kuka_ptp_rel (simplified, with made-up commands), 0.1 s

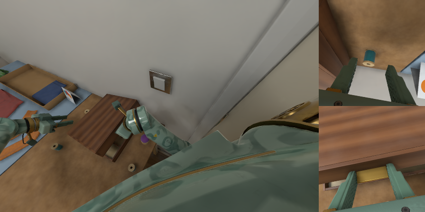R joints 8 -4 -40 124 139 114 -37, 375 24 154, 47 34 -81, 61 -79 3, 50. L joints 47 40 -42 57 113 -70 -49, 589 305 84, 35 -58 -74, 86 52 0, 49. Torso joints 393. Base. Camera 112 -32 619, 51 -25 -82, -45 -89 0

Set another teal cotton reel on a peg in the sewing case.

R: GRIP(43.8)
L: PTP_REL {A1 0.83, A2 -1.58, A3 -0.08, A4 -1.74, A5 -0.52, A6 0.04, A7 -1.22}
